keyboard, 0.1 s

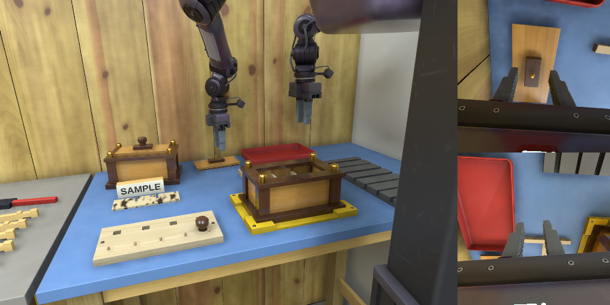R 241 183 941, 0 100 0, 39 0 -92, 27. L -42 277 1002, 0 100 -1, 31 -1 -95, 44. Base. Camera 351, -1 29 96, 100 4 0

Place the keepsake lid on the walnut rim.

L> f1
